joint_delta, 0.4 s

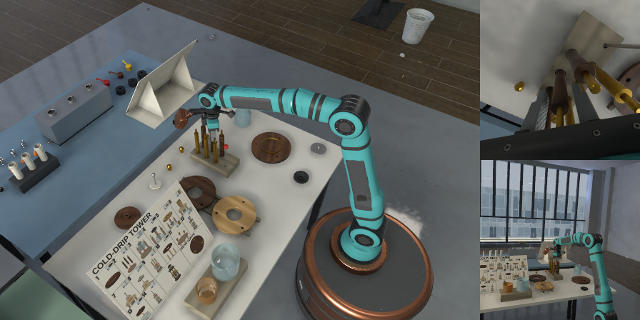R joints -9 17 90 0 73 -36, 807 122 139, 0 -1 -100, -71 70 -1, 37. Base. Camera 39 1045 1340, 37 -55 -75, -82 -58 2

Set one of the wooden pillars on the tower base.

R500500500500500500473 B500500500
